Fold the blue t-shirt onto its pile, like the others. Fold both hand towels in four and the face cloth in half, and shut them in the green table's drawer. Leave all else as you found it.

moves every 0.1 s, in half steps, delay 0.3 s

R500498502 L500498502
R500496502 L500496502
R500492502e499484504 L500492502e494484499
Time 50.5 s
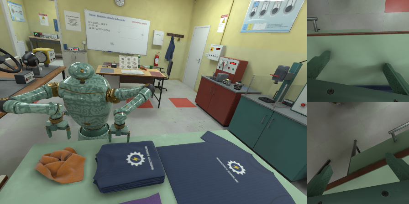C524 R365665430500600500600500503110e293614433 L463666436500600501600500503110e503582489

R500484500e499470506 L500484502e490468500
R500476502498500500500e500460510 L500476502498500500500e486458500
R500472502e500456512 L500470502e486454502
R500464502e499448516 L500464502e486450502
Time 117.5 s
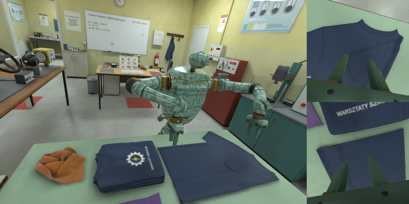C524 R544624402504599486473514595040e480562443 L686624443504599486527486405040e714560515

R479502576512500502500 L446500576511500504500
R479502574511500504500e474496524 L449500574511500504500
R482500560510500504500 L457500564510500502500
R488498545508500501500 L468500547508500501500e501496504
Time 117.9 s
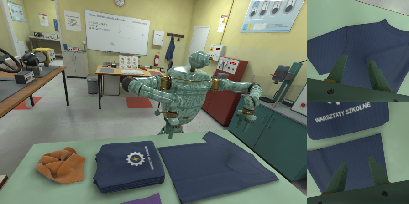C524 R539624417502600493473507596043e473562448 L676624459502600494527493404043e716561521

R494500525506500501500 L481500525e500490502
Le500498500
hold
hold
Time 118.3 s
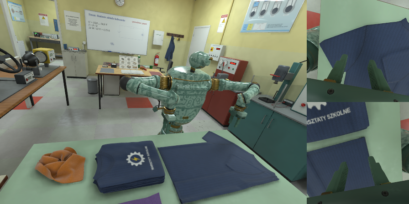C524 R536624428501600499473501596043e469562452 L668624471501600499528499404043e717561523

hold
hold
R499506504 L492506511
R499512504 L482514521
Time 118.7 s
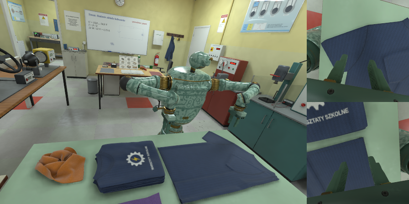C524 R536625429500600500473500596043e468562452 L667624471500600500528500404043e717561523

R497522506 L472524534
R497528508 L467530541
R497534508 L466536543
R499536508 L469536539
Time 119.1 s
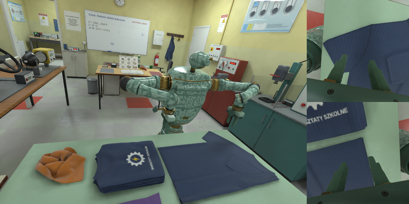C524 R536626429500600500473500596043e468563452 L665627474500600500527500404043e717561523

R499538508 L472534534
R499536506 L482522519
R497522504 L495510507
R498508502
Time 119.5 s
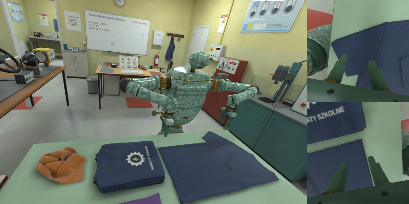C524 R536634431500600500473500596043e468566452 L658634483501600500528500404043e717565522

R500500502
hold
R500500500 L500500500
R500508500 L498510500
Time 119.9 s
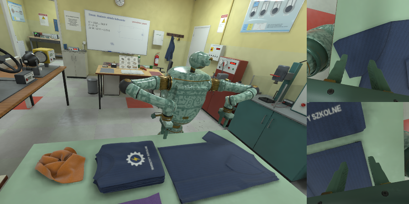C524 R535638431500600500473500596043e468568452 L657636484500600500527500404043e717567522

R500518502 L498522502
R499528504 L498534502e497510491
R499536504 L496542501
R499540504 L493544503
R499540504 L491544503
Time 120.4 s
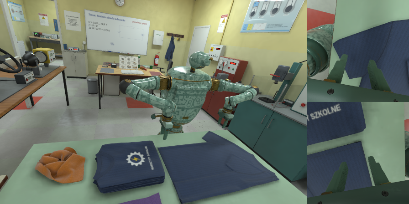C524 R535640432500600500473500596043e468568452 L656639484500600500527500404043e717568521

R500538502 L491540503500500502500
R500538502 L491538505
R500538502 L487534514
R500536502 L483532526
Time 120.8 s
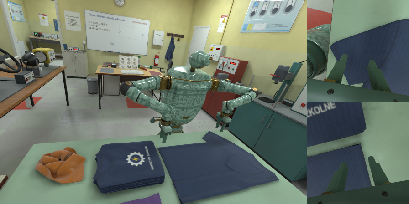C524 R535648432500600500473500596043e469571451 L655648484500600500527500404043e716572518

R500534502e512510492 L482530533
R500534502e512508492 L482530535
R500536500 L485534530
R500538502 L488534520
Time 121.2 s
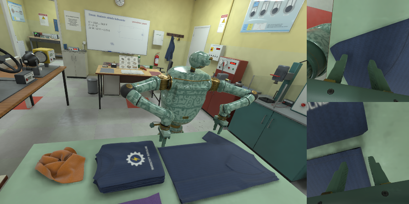C524 R535656432500600500473500596043e471575450 L653656487500600500527500404043e715577516

R500532502 L494532513
R500524500 L497524508
R500512500 L499512504
L500504502
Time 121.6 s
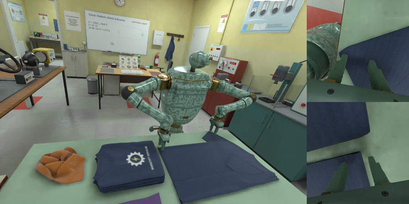C524 R535664433500600500473500596043e473577448 L649663493500600500527500404043e713582515

hold
hold
R500508502502500502491 L500504500500502500490
L500504500500502500490
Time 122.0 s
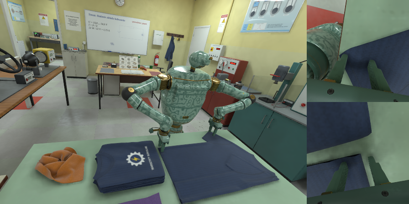C524 R535666433500600499473501596043e473578448 L649666494499600500527500404043e713584515

hold
hold
R498508502504500501497
hold
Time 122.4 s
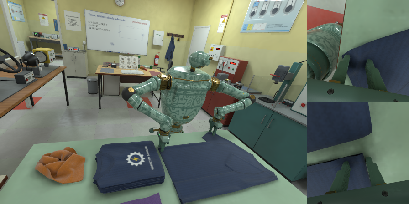C524 R536666432500600499473501596034e473578448 L649666494499600500527500404034e713584515

R497508504
R497508504502500500500
R497508504502500500492 L500504500500500500490
L500504500500500500490
hold
